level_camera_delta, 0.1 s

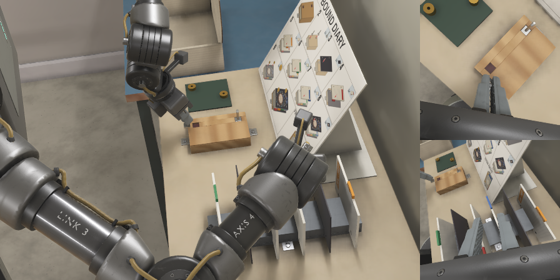R 69 893 852, 6 70 71, 100 0 -8, 25. L -151 1032 1161, 31 92 24, 61 0 -80, 4. Base. Camera 1100, -6 69 72, 100 9 0

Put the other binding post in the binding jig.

R500500501500500500500 L506501506500500500496 B500500500
